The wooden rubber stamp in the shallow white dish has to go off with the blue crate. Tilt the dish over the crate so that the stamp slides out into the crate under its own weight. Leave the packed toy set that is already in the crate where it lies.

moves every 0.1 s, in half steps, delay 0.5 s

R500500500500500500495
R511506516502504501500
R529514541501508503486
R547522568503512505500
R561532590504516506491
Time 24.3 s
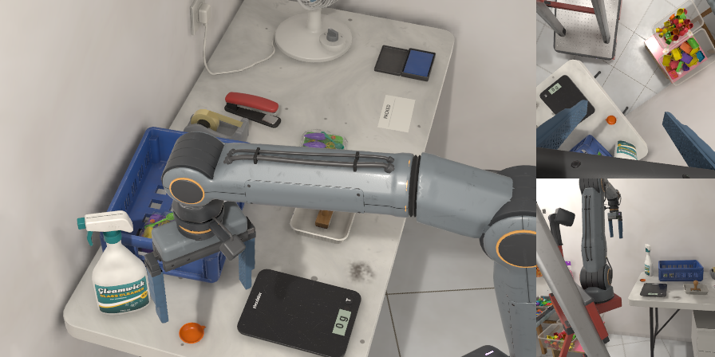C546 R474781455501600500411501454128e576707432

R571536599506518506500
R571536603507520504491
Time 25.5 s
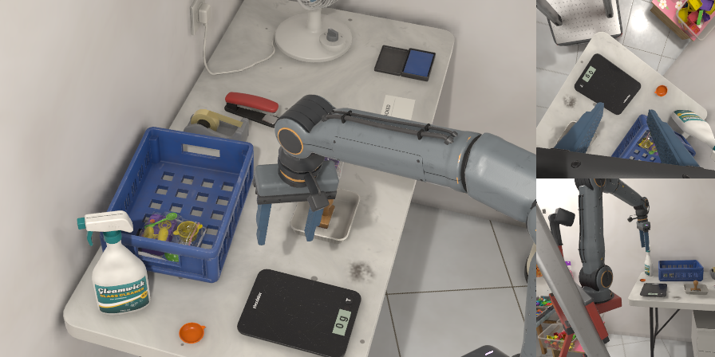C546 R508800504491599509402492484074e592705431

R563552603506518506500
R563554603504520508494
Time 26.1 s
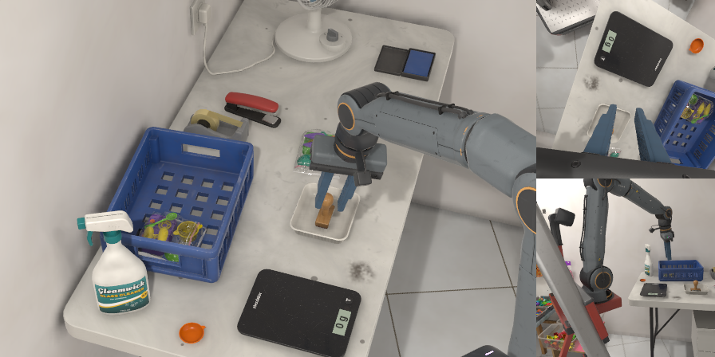C546 R530815537485598515401484505031e590706440

R530578575504518508500
R512576552503514505500
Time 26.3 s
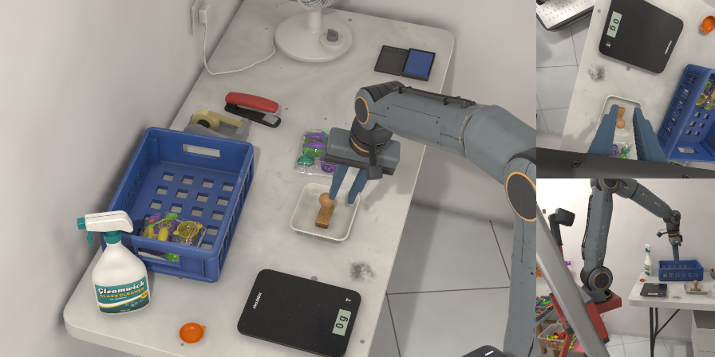C546 R537821547483597517403481512025e589707446

R499554527503508503500
hold
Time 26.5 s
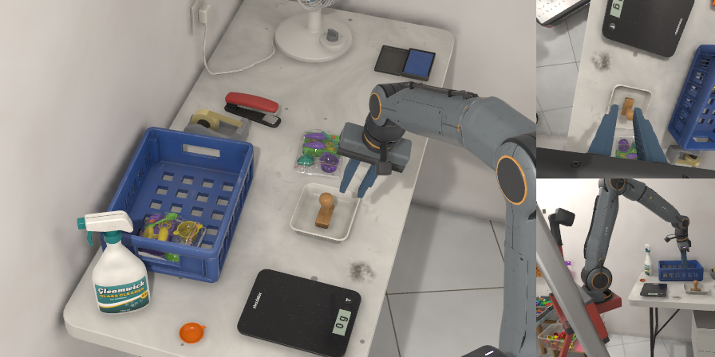C546 R543828558481596519404478518025e588709454

R499504502502502501500
hold
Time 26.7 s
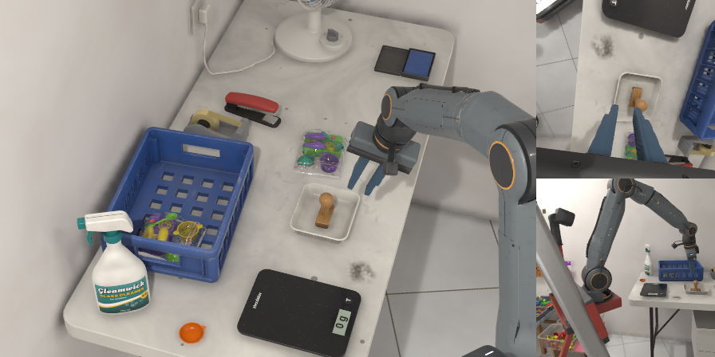C546 R547836567479595522407474525025e587712463

hold
R501510496
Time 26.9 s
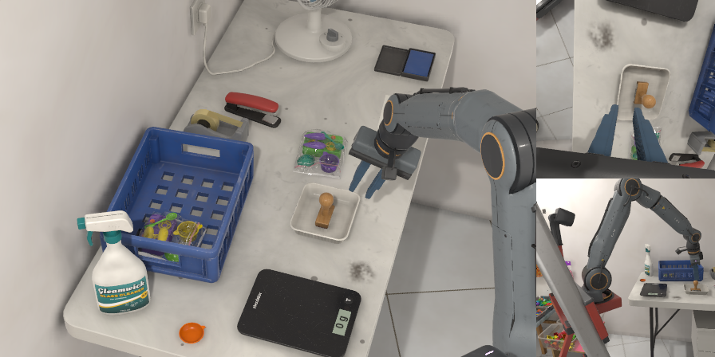C546 R548844572478595523408472529025e586715471

R502526488
R501544485
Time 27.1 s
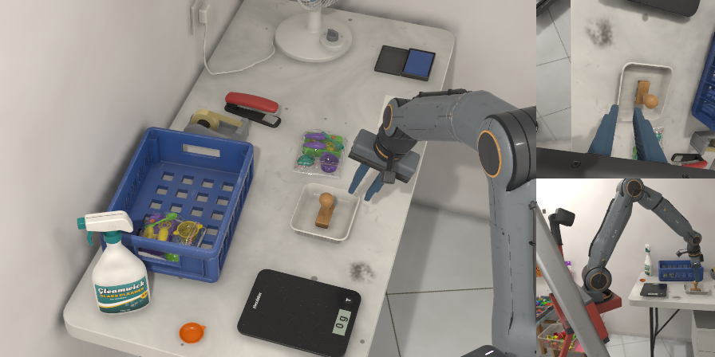C546 R548845572478595524409472529025e586716473

R495558490500498500500
R489566494
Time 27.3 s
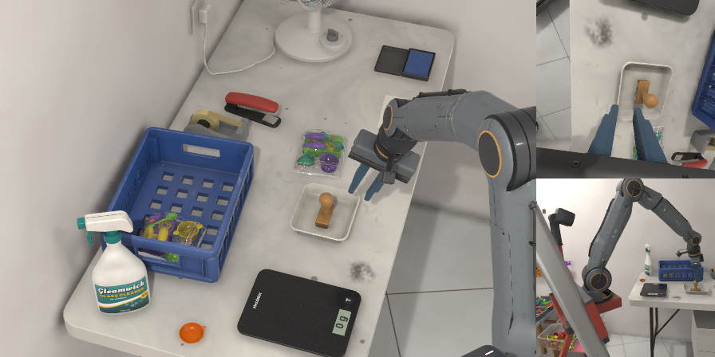C546 R548845572478595524409471530025e586716473

R486566498
R487560500
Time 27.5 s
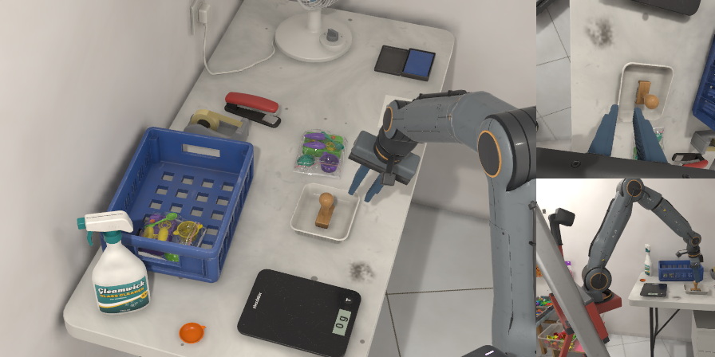C546 R548847572478595524409471530025e586716473

R487550502
R489536503
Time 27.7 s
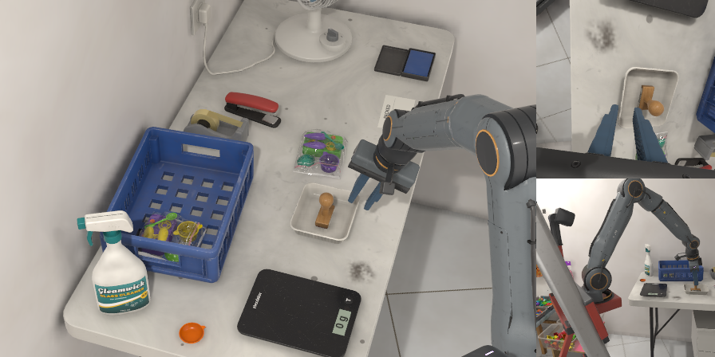C546 R548852570478595524409471530025e585717474

R493526502
R497514501
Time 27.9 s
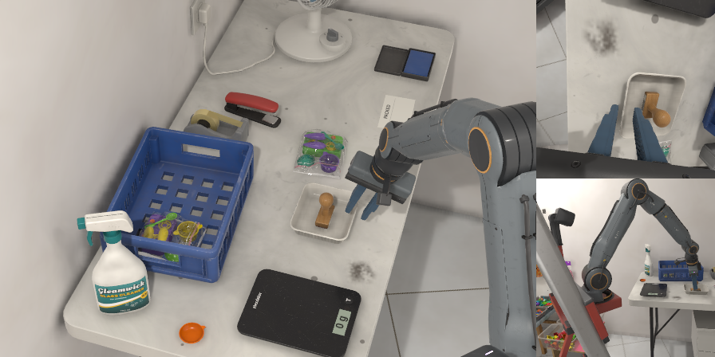C546 R547860570478595524409472529025e584719478

hold
R498504499499500502475
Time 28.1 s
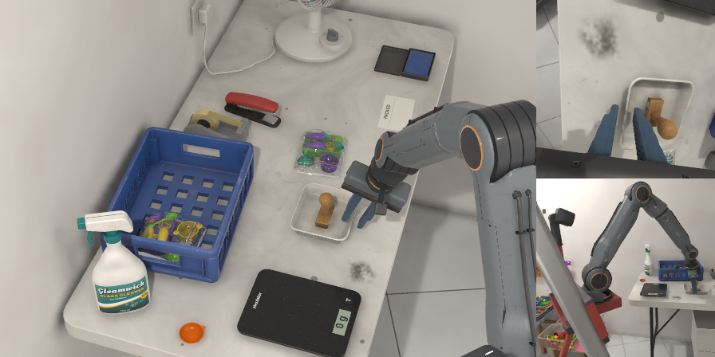C546 R545866570478595524409472529025e582722482

hold
hold
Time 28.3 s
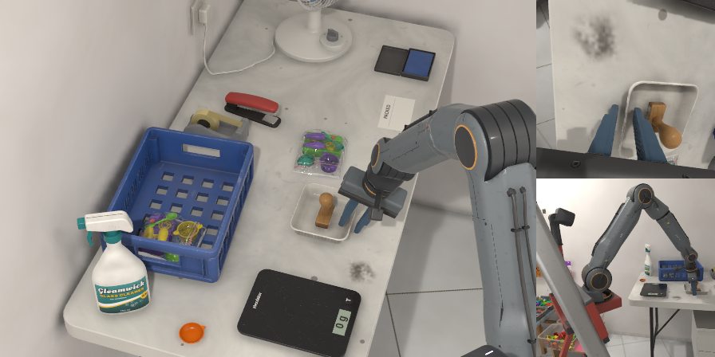C546 R544869570478595524409472529025e581724485

hold
hold
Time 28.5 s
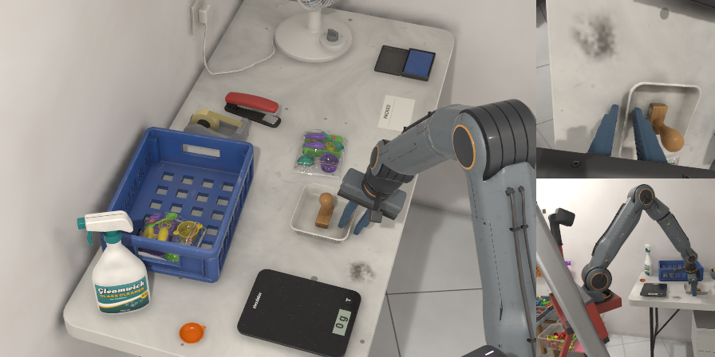C546 R544870570478595524409472529025e580725486

R500500500502500501500
hold
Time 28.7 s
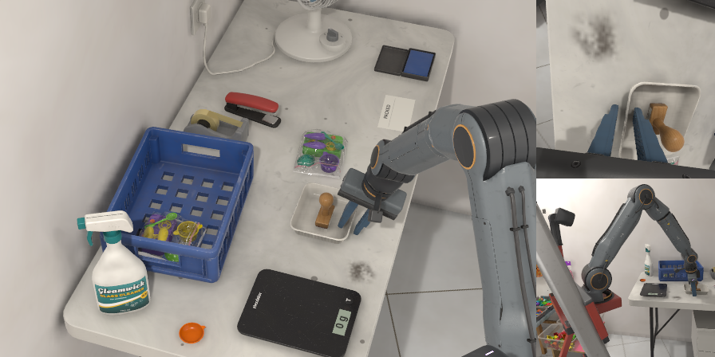C546 R544870570478595523409471529025e580725486

hold
R500484500
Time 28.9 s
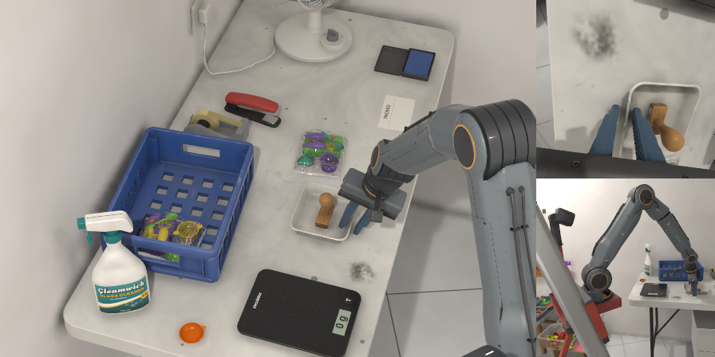C546 R544870570478595523409471529011e580725486

R500464500
R500434500
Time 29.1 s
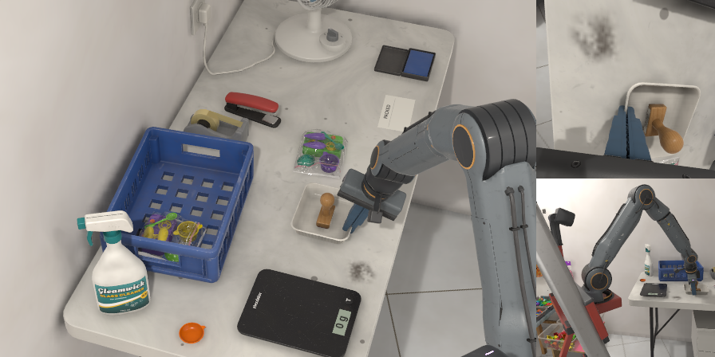C546 R544871570477595524409471529001e580725486

R498412499
R490400499500502500500
